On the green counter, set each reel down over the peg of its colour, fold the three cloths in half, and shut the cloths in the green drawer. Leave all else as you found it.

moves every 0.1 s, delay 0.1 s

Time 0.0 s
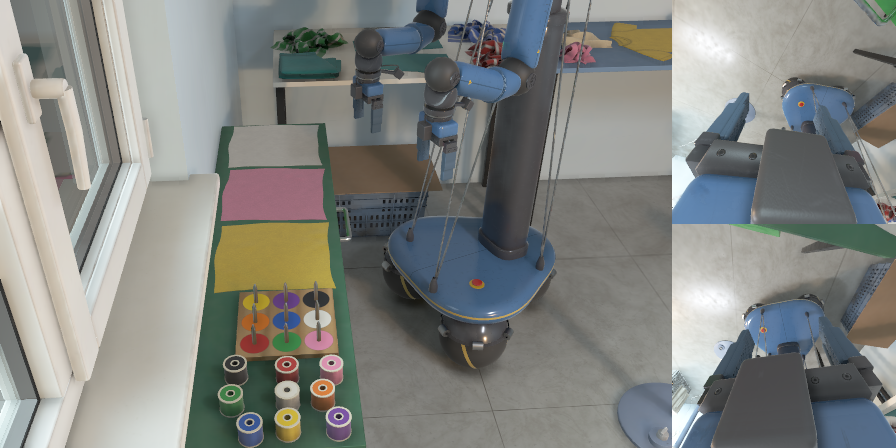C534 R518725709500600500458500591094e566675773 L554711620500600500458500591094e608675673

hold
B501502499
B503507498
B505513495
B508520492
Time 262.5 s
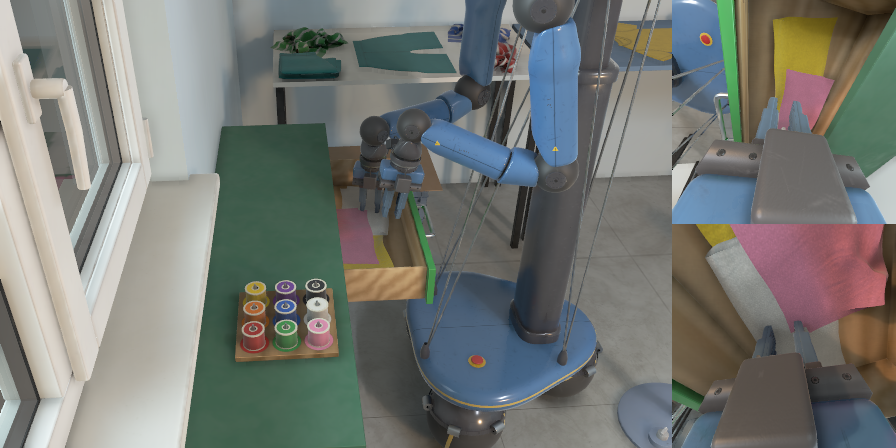C534 R519763659497600500402498521029e589697701 L528734606482598499402482494020e614695589

R500492500
R500493500
R500494500500499500500
hold
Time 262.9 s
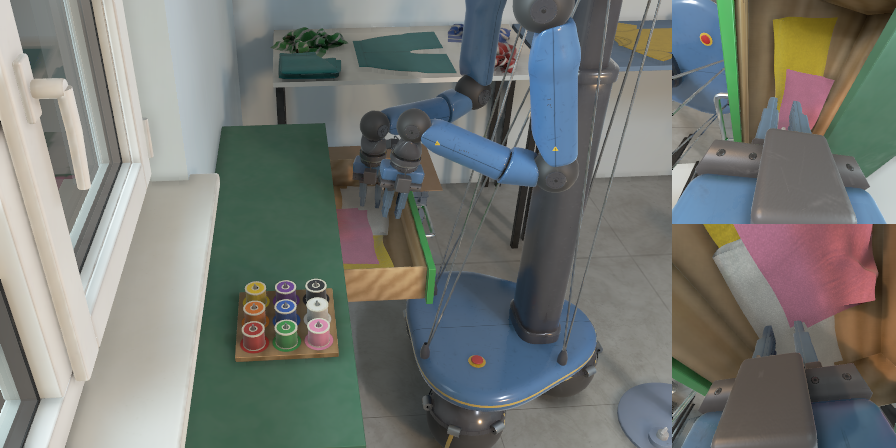C534 R519760659497600500402498521029e589697701 L528734606482598499402482494020e614695589

R500498500
hold
hold
hold
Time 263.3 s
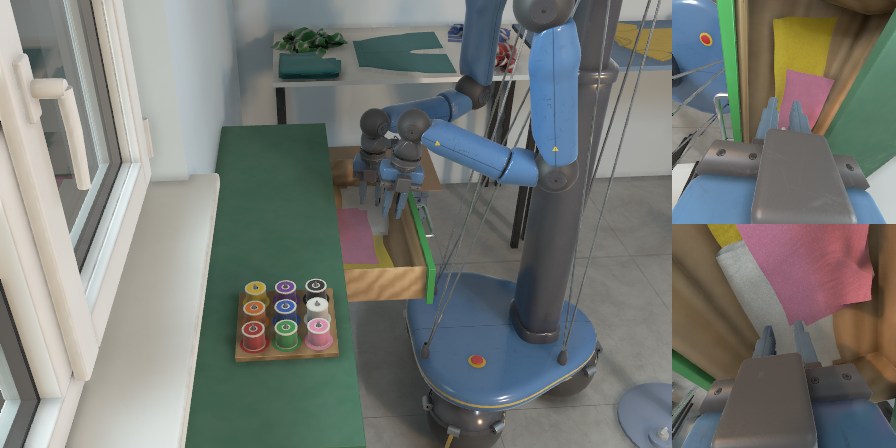C534 R519759659497600500402497520029e589697701 L528734606482598499402482494020e614695589

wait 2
R499494502500500501500 L503499503500500499500
R499488503500499502506 L506499506
R499480505501497503500 L510499511500500499500
R498472507501496503511 L514498516500500498503
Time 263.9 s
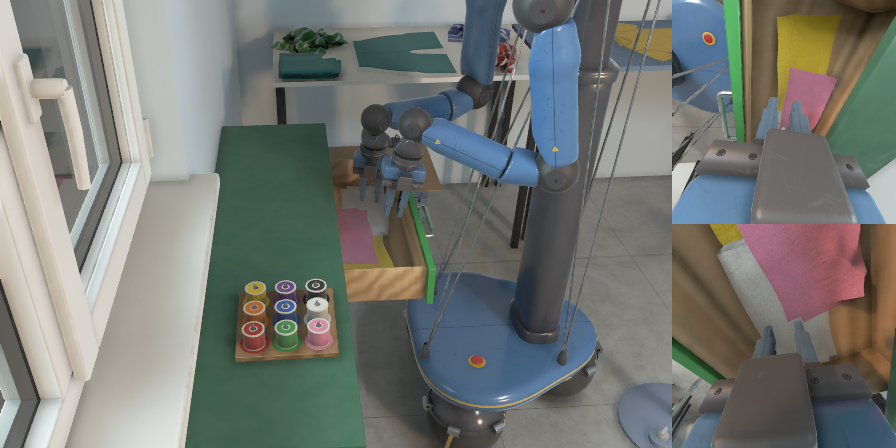C534 R519755660495600500402495519029e590697701 L530734607483599499402483494020e615695588

R498466509500496503500 L518498519500500498500
R497465512500496504510 L521499522500500498500
R495469516501495505500 L524501525500500497500
R493475521501494506511 L526502527500500496503
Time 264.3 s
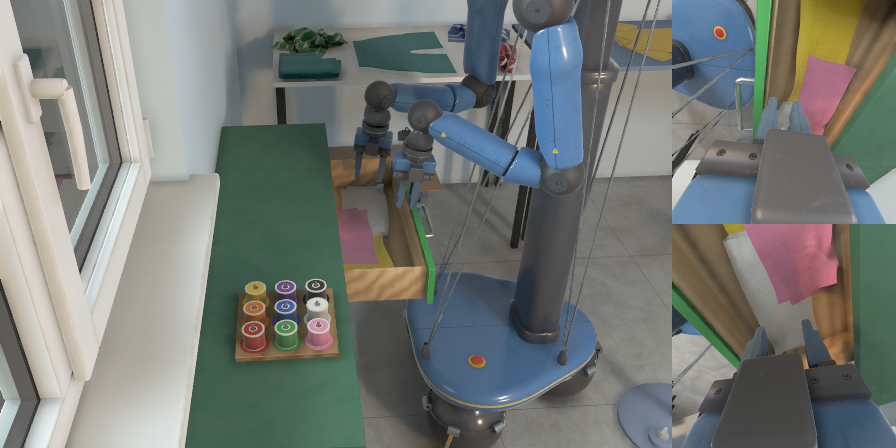C534 R517741665489599500401489512050e592697703 L538733617486599499401486494020e616694583

R493479524501493506500 L528503528500500496503
R493480525501494505510 L529504528501500496503
R492481526501494505500 L528507527501500496500
R492483526501494506507 L524509524501500496500
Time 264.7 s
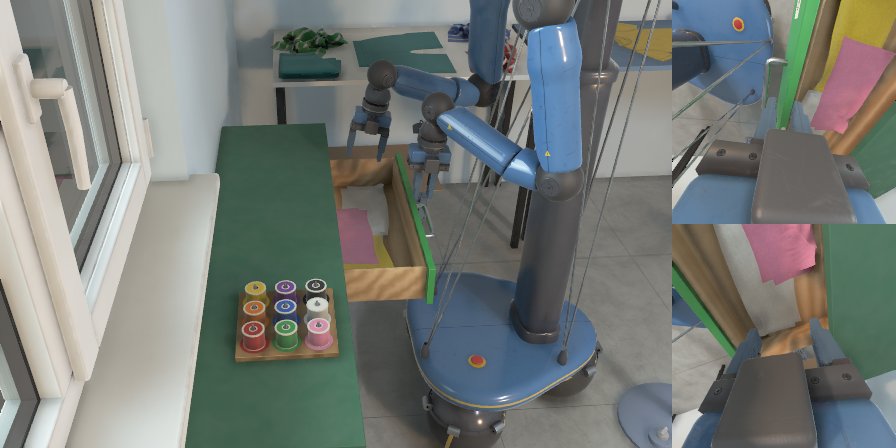C534 R514731675481598499402481502071e596697704 L551735629491600499401491494023e614694577

R492486524501495505500 L514513516
R492490521501497503500 L506515508500500498500
R494494515501498502500 L502513504
R496497509 L500508502
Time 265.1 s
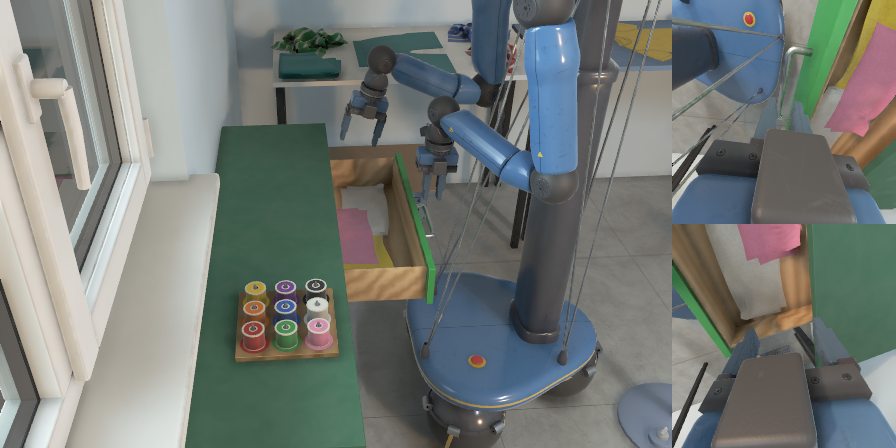C534 R511725685475597499403475496078e599696703 L556741635495600499400495494023e610694575

R498499505 L500504500
R499499502500500501503 L500501500
R500500500
hold
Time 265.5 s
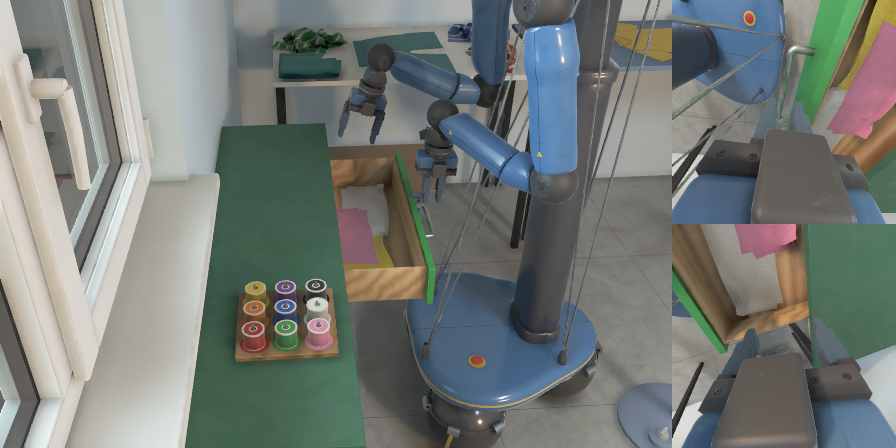C534 R510725687473596499404473495081e599696703 L556743635495600499400495494023e610694575

hold
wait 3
L500502500
L499506500
L499511500
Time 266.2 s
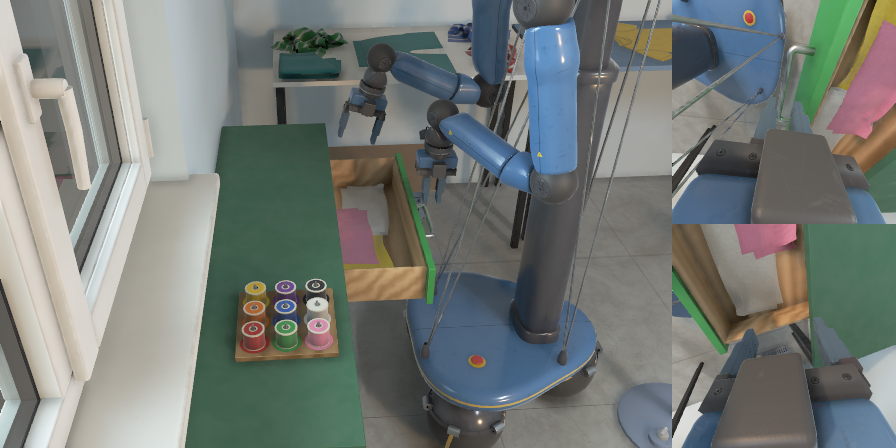C534 R510725687474596499404473495081e599696703 L556743635495600499400495494023e610694575

L500515500
L500518500
L500520500
L499520500
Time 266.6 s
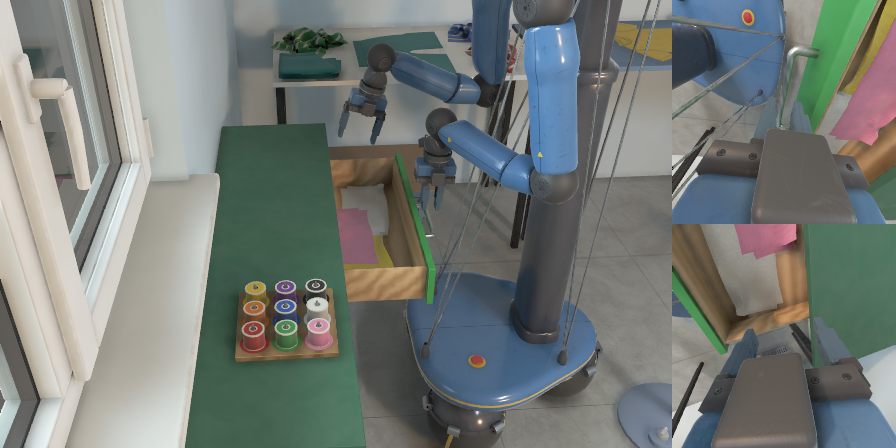C534 R510725687474596499404473495081e599696703 L556751635495600499400495494023e610694575

L499520500
L500517500
L500513499
L500508500
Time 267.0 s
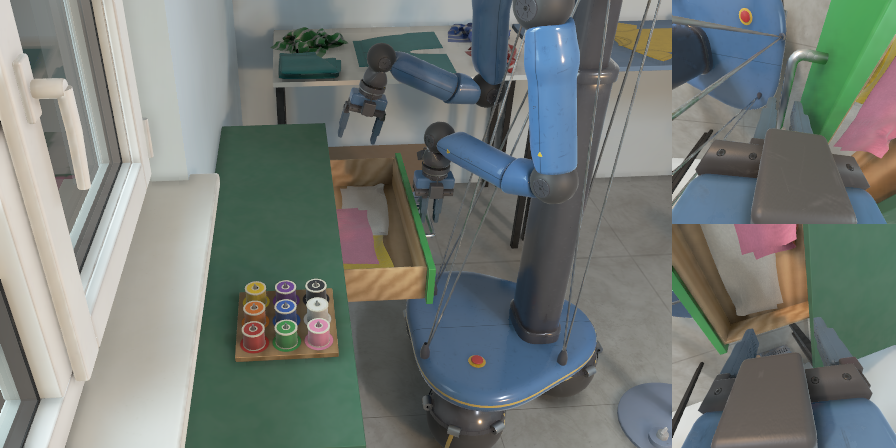C534 R510725687474596499404473495081e599696703 L555759635495600499400495494023e610694575

L500505500
hold
hold
L500500500
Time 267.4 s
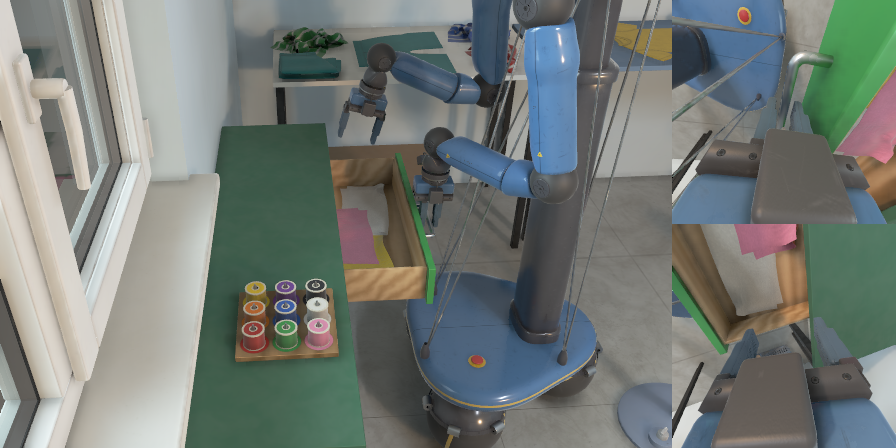C534 R510725687474596499404473495081e599696703 L555761635495600499400495494023e610694575

hold
L500500500500500500495
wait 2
L500500500500500500495
hold
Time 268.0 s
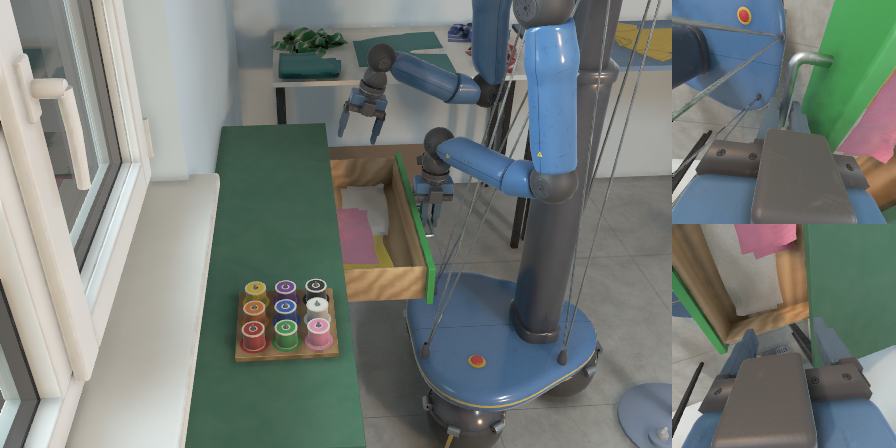C534 R510725687474596499404473495081e599696703 L555761635495600499400495494013e610694575

L500499500500500500496
hold
hold
hold
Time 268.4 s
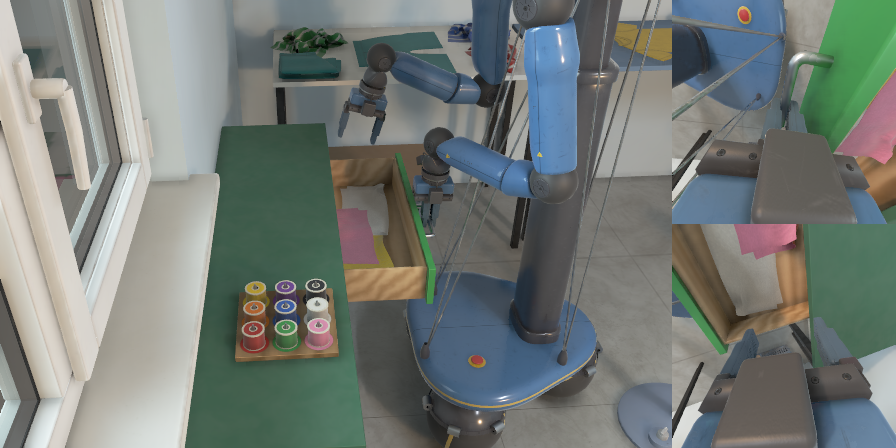C534 R510725687474596499404473495081e599696703 L555761635495600499400495493012e610694575

L500499500500501500496
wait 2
L498499500
L494499500500501501500
L489499499
L485499499500501502500
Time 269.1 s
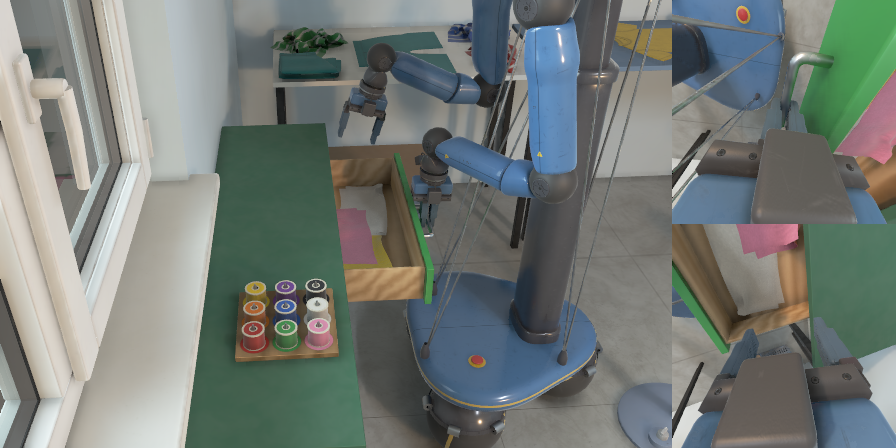C534 R510725687473596499404473495081e599696703 L554761635495600499400495493012e610694576

L482499499500501503500
L480499499500501503500
L479499499500501503500
L480499499500501503500
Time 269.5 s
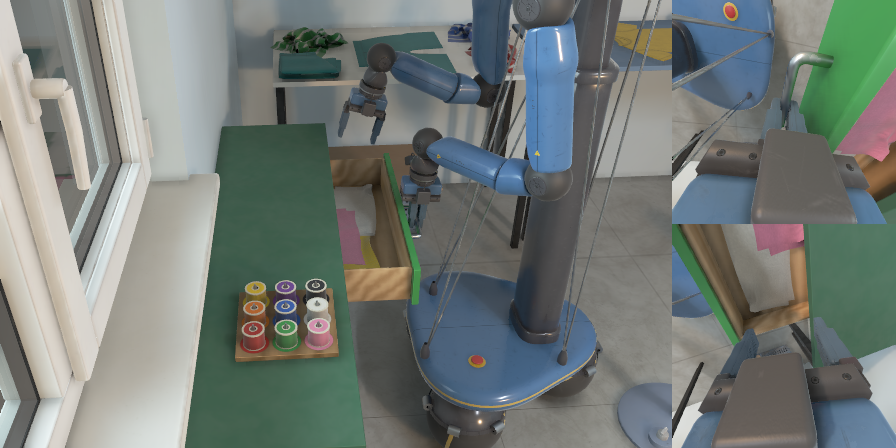C534 R510725687473596499404473495081e599696703 L546761634492600499401492493012e609695580

L480499499500501504500
L479499499500501504500
L480499499500501503500
L480499499500501503500
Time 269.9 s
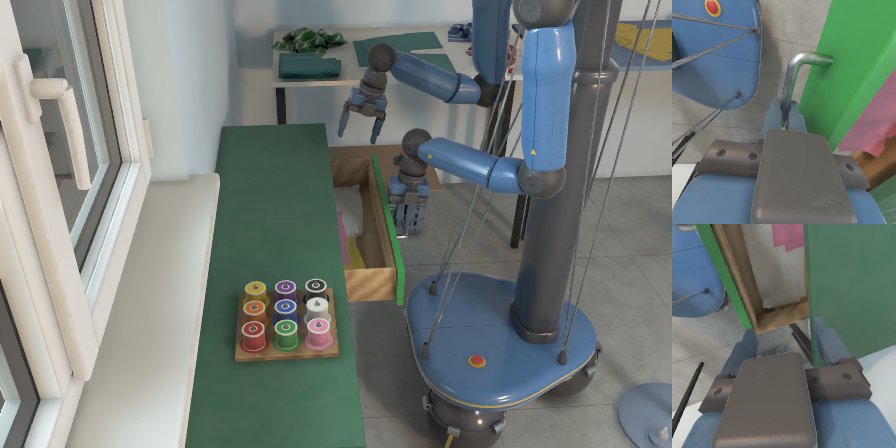C534 R510725687473596499404473495081e599696703 L537761634488599499401488493012e606696584

L479499499500501504500
L479499499500501504500
L480500500500501504500
L480500500500501504500
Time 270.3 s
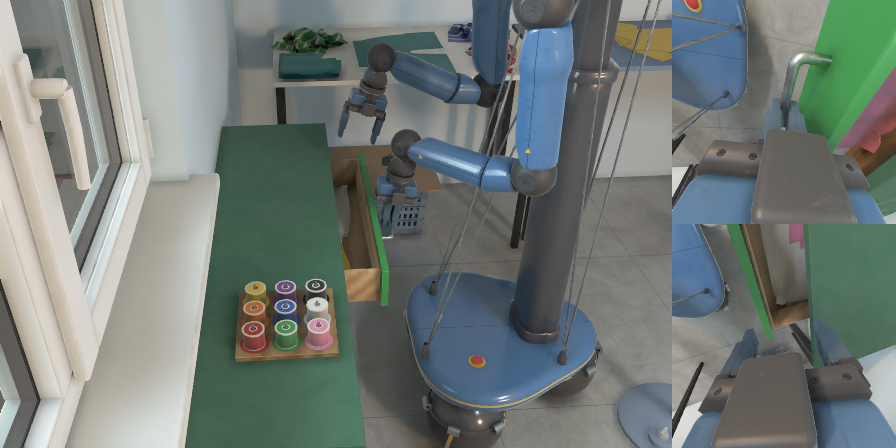C534 R510725687473596499404473495081e599696703 L527761633482598498402482493012e602697588

L480500500500501503500
L479499500500501503500
L479499500500501503500
L479499500500501503500
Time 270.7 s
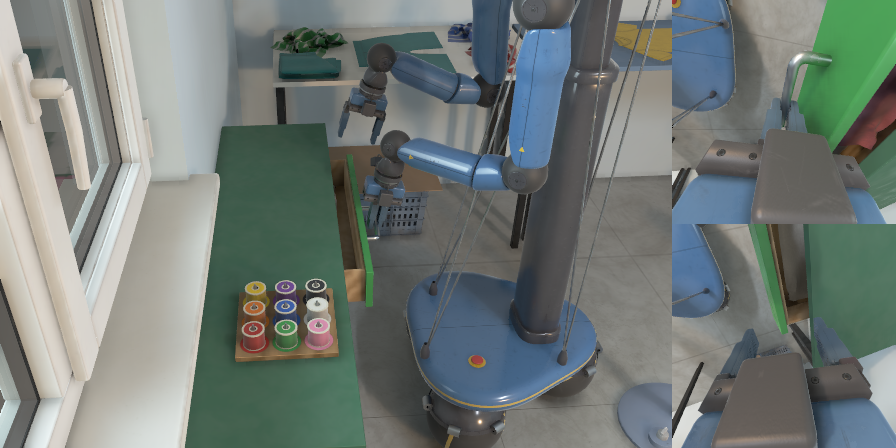C534 R510725687473596499404473495081e599696703 L518761633479598498403479493012e598697591

L480499500501501503500
L481499500
L484499500
L487499500
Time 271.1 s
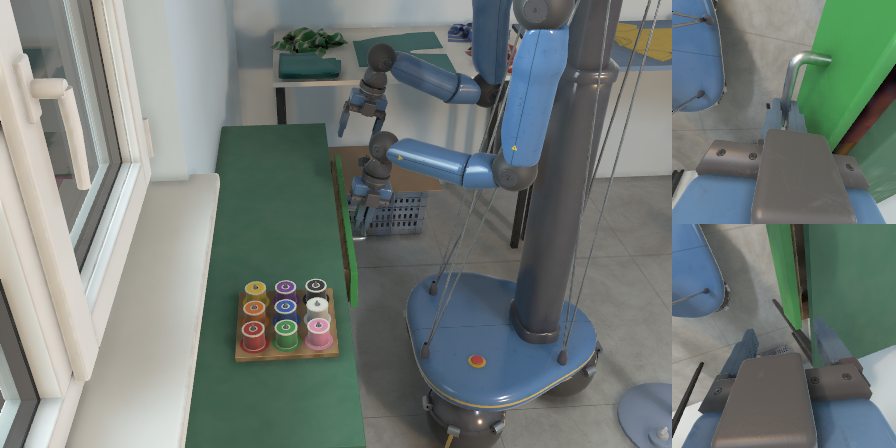C534 R510725687473596499404473495081e599696703 L511761632477597498403477493012e594697594

L491499501
L494500501500501501500
hold
hold
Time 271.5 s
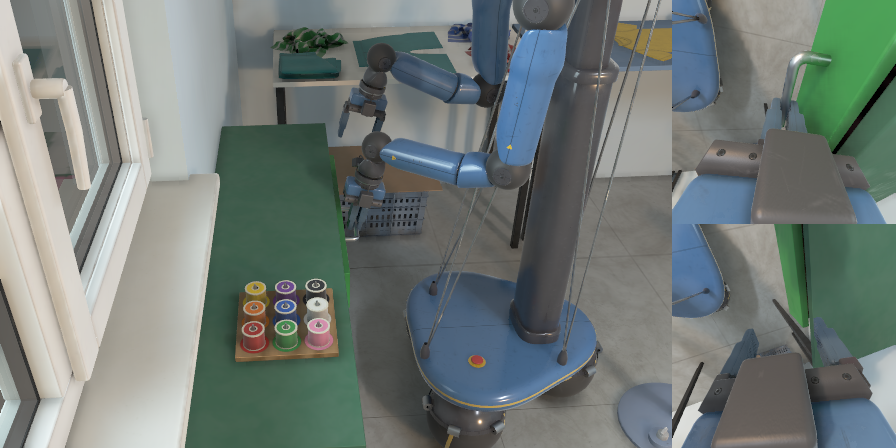C534 R510725687473596499404473495081e599696703 L507761632476597498403476493012e591697595

hold
hold
L500500501
L499500501
L498500501
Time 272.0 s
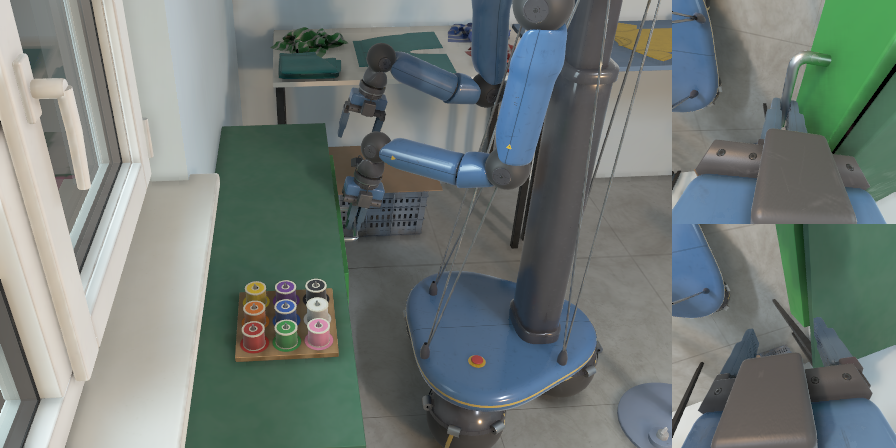C534 R510725687474596499404473495081e599696703 L506761632476597498403476493012e591697595

L499500501
L500500501
hold
hold
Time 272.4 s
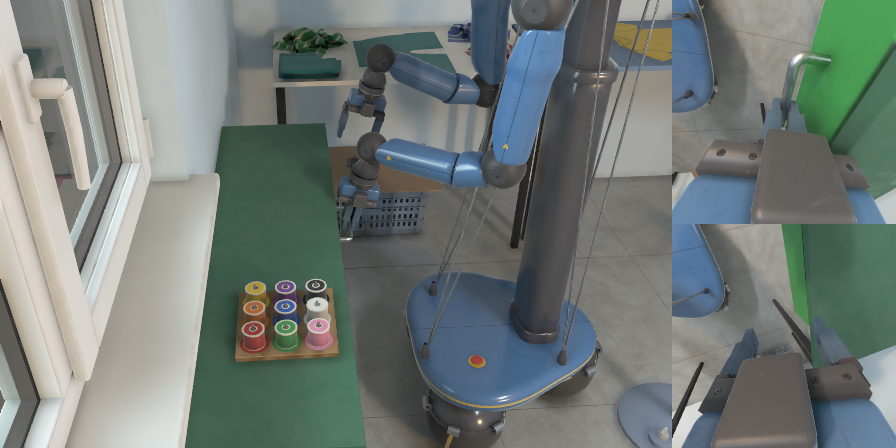C534 R509725687474596499404474495081e599696703 L503761632475597498403475493012e589697596

hold
hold
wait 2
L508500502
L507500502
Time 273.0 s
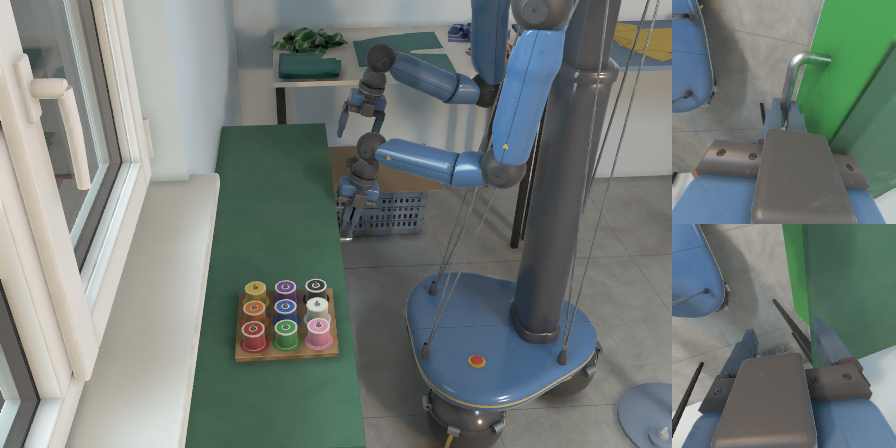C534 R509725687474596499404474495081e599696703 L503761632475597498404475493012e589697596

L506500502
L505500502
L504500502
L503500501
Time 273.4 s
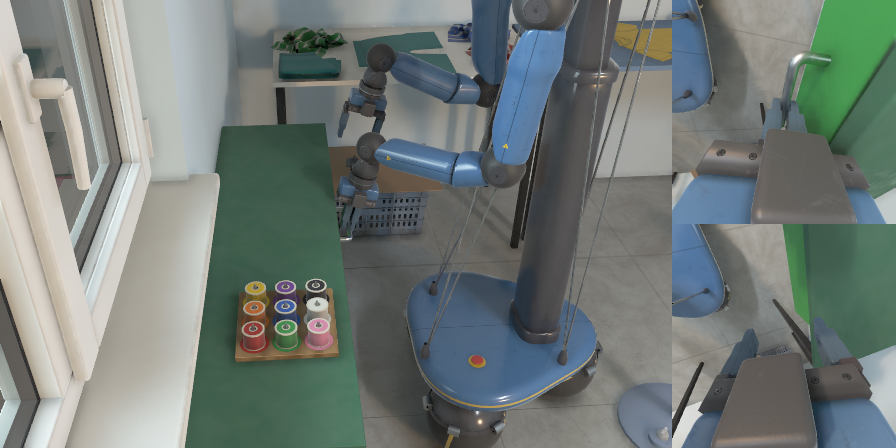C534 R510725687474596499404474495081e599696703 L503761632475597498403475493012e588697597

hold
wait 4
L500499500500500500500
hold
hold
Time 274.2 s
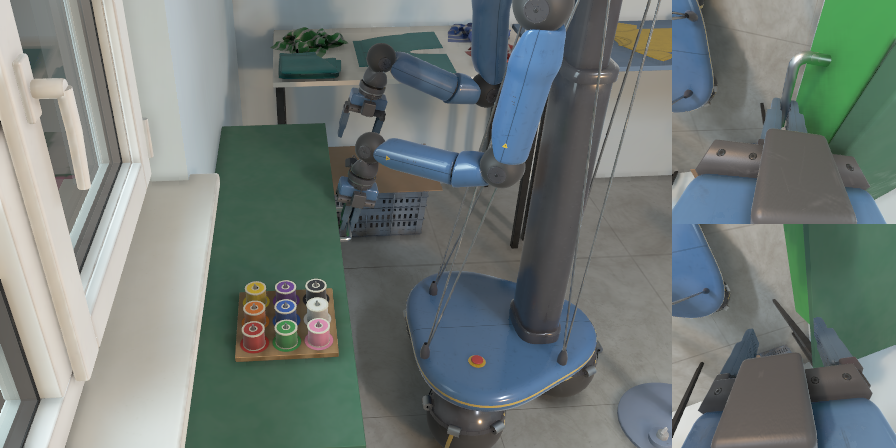C534 R510725687474596499404474495081e599696703 L502761632475597498403475493012e588697597

hold
L501499500500500500514
hold
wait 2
L501500500
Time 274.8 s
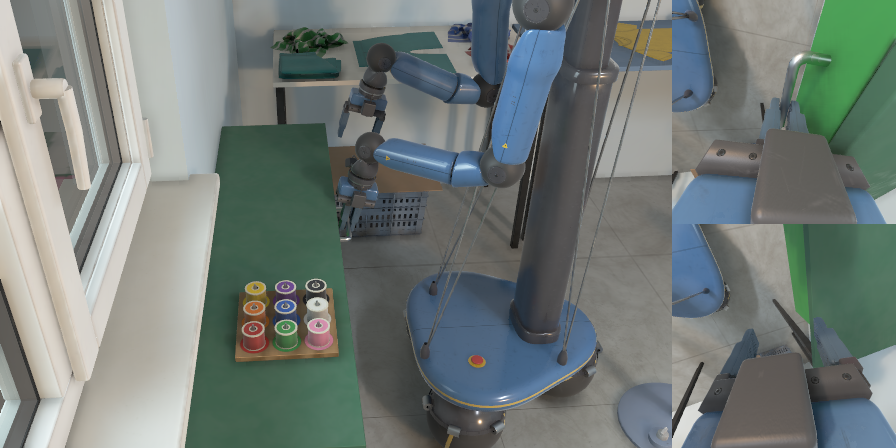C534 R510725687474596499404474495081e599696703 L502761632475597498403475493022e588697597

hold
hold
hold
L503495501500501500500
L506489501500501499500
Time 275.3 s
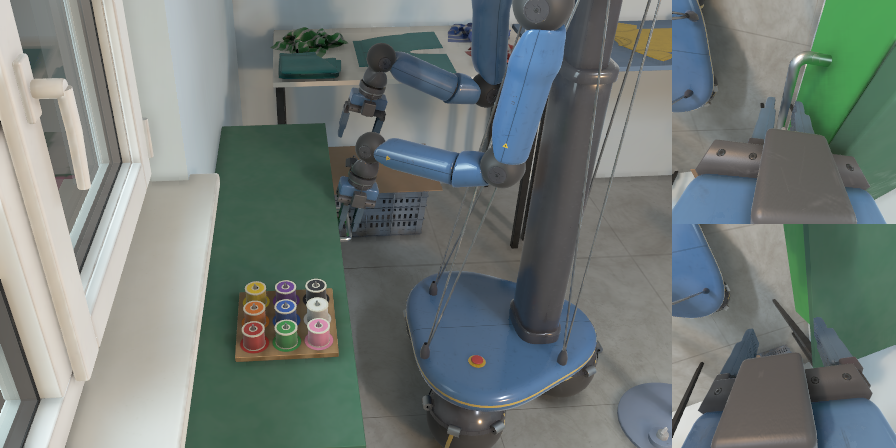C534 R510725687474596499404474495081e599696703 L503761632475597498403475493026e588697597

L507481501
L507475501500500500507
L510470500500501500500
L513467499500501500517
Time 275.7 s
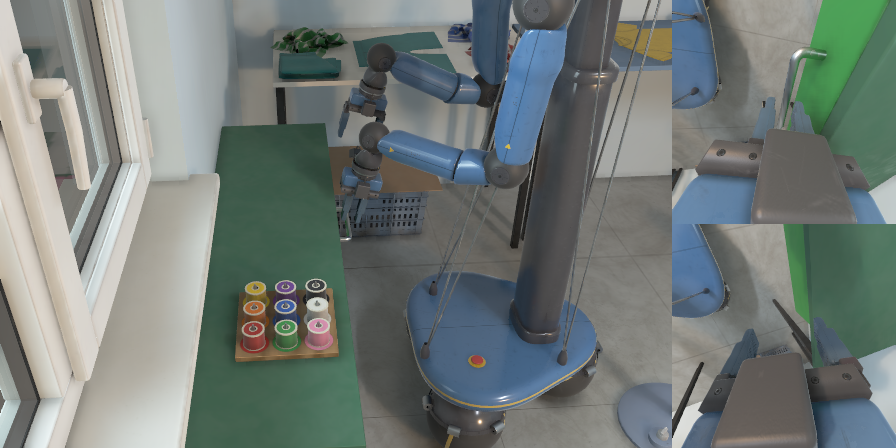C534 R510725687474596499404474495081e599696703 L506751632476597498403476494026e591697595

L515467499
L516467498500501500530
L515467495
L513469493500500500518
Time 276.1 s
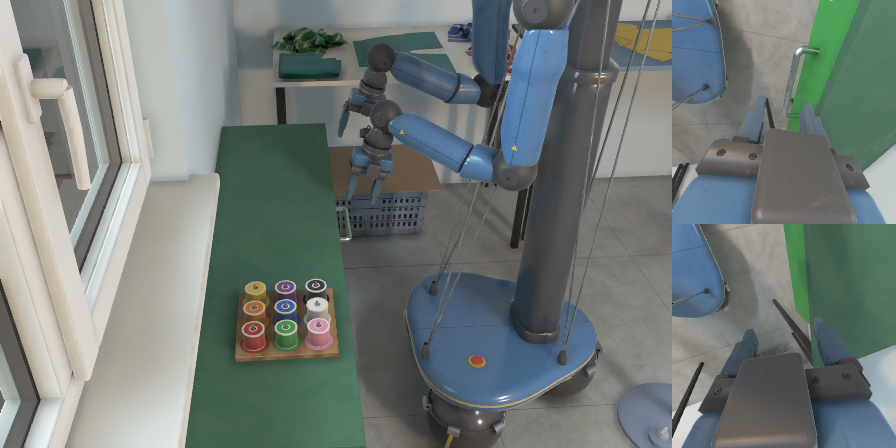C534 R510725687474596499404473495081e599696703 L512738632475597499403475496057e594697593

L511474492
L508479493500500500505
L505486495
L503492497
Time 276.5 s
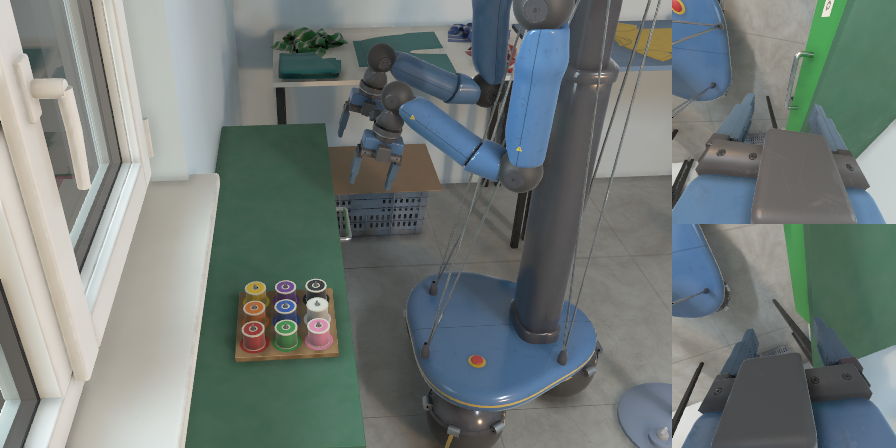C534 R510725687474596499404473495081e599696703 L517725628475597499403475496080e597697592

hold
hold
L500500500
hold
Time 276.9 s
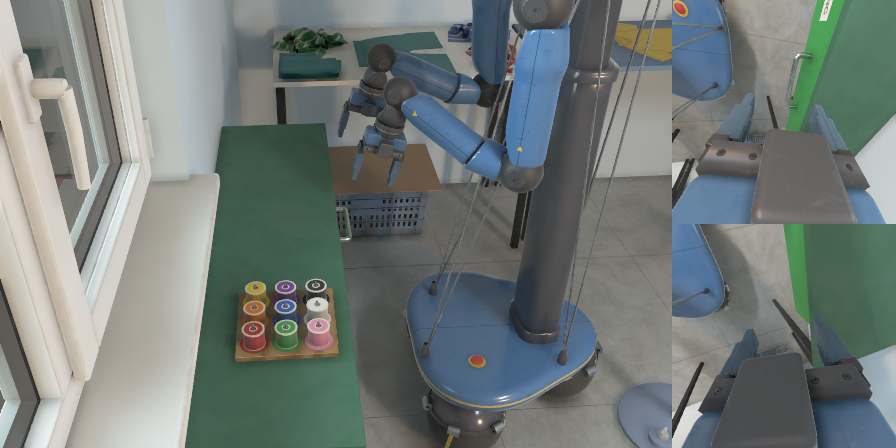C534 R510725687474596499404473495081e599696703 L518724628475597499403475496080e597697592

hold
hold
hold
hold
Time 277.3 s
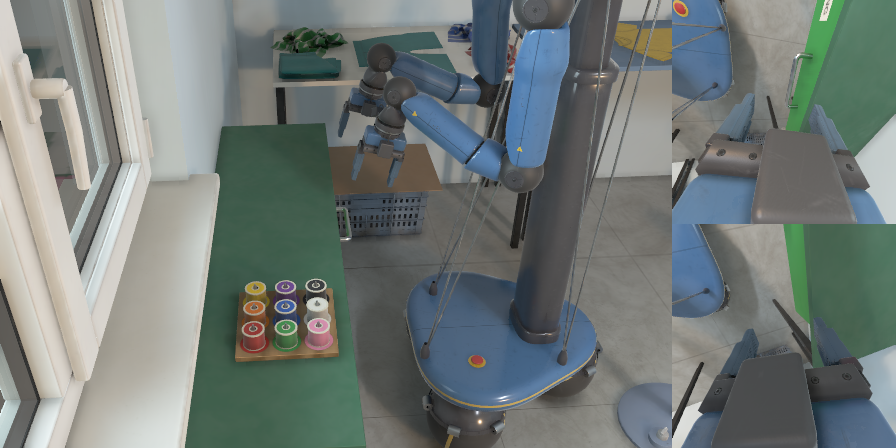C534 R510725687474596499404473495081e599696703 L518724628475597499403475496080e597697592

hold
hold
hold
hold
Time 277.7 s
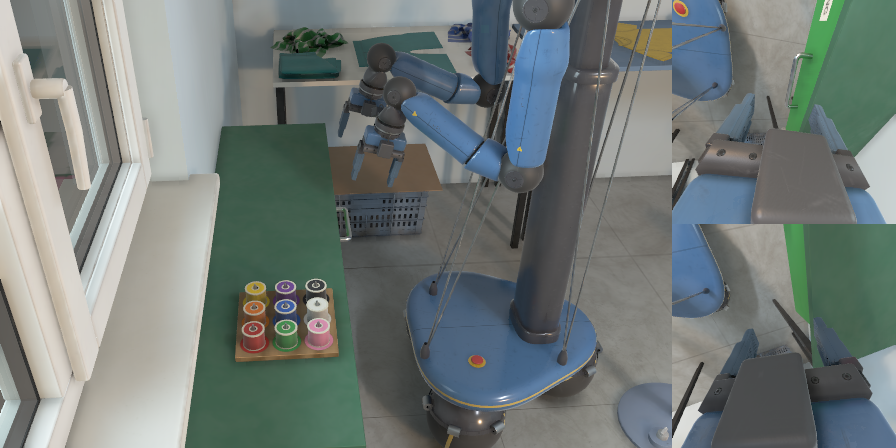C534 R510725687474596499404473495081e599696703 L518724628475597499403475496080e597697592

done
